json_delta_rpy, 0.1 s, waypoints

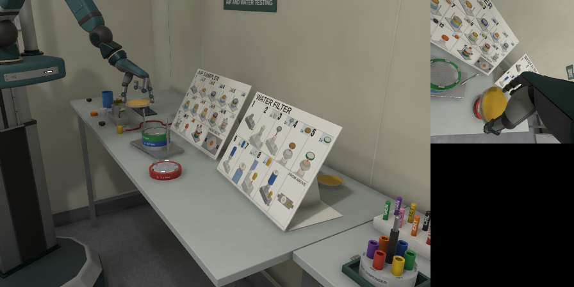R 555 181 1087, 15 -19 -97, 79 61 0, 55, tips 15 0 125, 15 95 126, 6 45 62. Base. Camera 1517 -702 1412, -55 76 -36, 81 58 0

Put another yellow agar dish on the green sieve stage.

{"arm": {"position": {"x": -43.0, "y": 53.9, "z": -64.0}, "rotation": {"roll": 0.0, "pitch": -0.1, "yaw": 3.9}, "grip": 0.41, "thumb": {"thumb_x": 0.2, "thumb_y": 8.7, "thumb_z": 0.9}, "index": {"index_x": 0.2, "index_y": -7.4, "index_z": 1.2}, "middle": {"middle_x": 0.0, "middle_y": -0.2, "middle_z": 0.5}}, "base": {"forward": -0.2, "left": 0.0, "turn_left": -0.1}}
